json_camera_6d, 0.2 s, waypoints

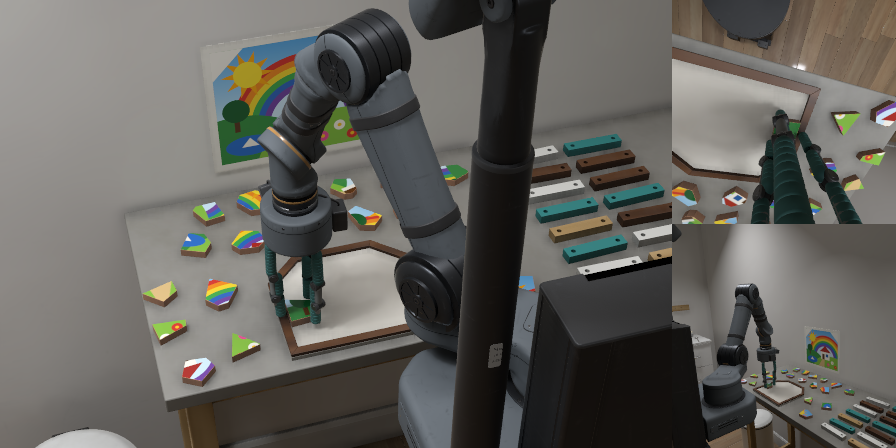R -52 121 1620, 2 76 65, -29 62 -73, 48. Base. Camera 1947, -2 -76 -64
{"arm": {"position": [-0.052, 0.121, 1.620], "rotation": [0.956, 0.173, -0.235, -0.292, 0.623, -0.726], "gripper": 0.048}, "base": [0.000, 0.000, 0.000]}

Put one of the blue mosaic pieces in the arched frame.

{"arm": {"position": [-0.052, 0.120, 1.619], "rotation": [0.956, 0.174, -0.235, -0.291, 0.623, -0.726], "gripper": 0.057}, "base": [0.000, 0.000, 0.000]}
